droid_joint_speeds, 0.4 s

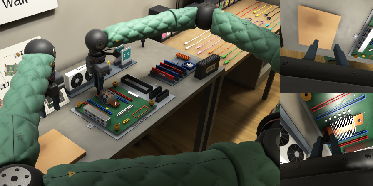R joints 93 23 -95 88 -88 86 168, 840 21 76, 0 0 -100, -97 23 0, 21. L joints 106 57 -100 106 -81 90 -136, 758 337 175, 0 0 -100, -6 -100 1, 42. Torso joints 630. Camera 50 830 823, 48 -67 -57, -80 -60 3

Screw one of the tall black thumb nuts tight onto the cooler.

[-0.03, 0.00, 0.04, 0.00, -0.02, 0.03, -1.64, 0.67, 0.00, 0.00, 0.00, 0.00, 0.00, 0.00, 0.00, 0.61, 0.000]
